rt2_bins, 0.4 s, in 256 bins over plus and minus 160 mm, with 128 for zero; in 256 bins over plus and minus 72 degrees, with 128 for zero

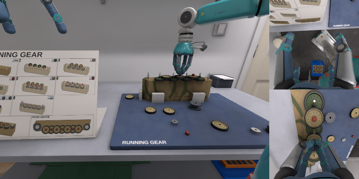R 378 -575 969, 0 1 -100, -5 100 1, 1, tips 0 -7 124, 7 0 125, 0 7 125, -7 0 125. L 415 -51 1112, 0 0 -100, 0 -100 0, 126, tips 0 73 123, 73 0 123, 0 -73 123, -73 0 123. Base. Head -43 21. Camera 144 -63 1077, 68 -64 -36, -68 -73 0

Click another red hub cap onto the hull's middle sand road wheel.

0 128 128 122 128 128 128 255 128 130 127 126 128 127 128 126 126 131 128 126 128 128 128 128 128 128 0 128 128 128 128 128 128 128 128 128 128 128 128 128 128 128 128 128
